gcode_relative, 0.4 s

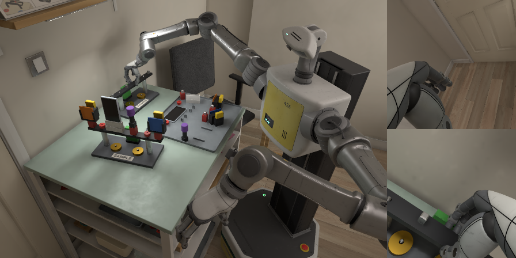R 572 -708 128, 3 3 -100, 64 -77 0, 28, tips 15 30 134, 26 73 135, 7 73 135, -11 47 60. L 604 338 233, 0 0 -100, -100 0 0, 104, tips 9 10 133, 25 -112 135, 6 -113 135, -11 -113 131. Base. Camera 784 713 872, -30 -74 -61, -93 38 0

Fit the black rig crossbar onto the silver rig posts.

T1 G91 G1 X0.2 Y-0.2 Z-5.9 A0.0 B0.0 C0.0 S28.9
T1 M100 (thumb) -1.0 -41.1 18.0
T1 M100 (index) 2.8 23.1 8.0
T1 M100 (middle) 1.0 20.7 8.3
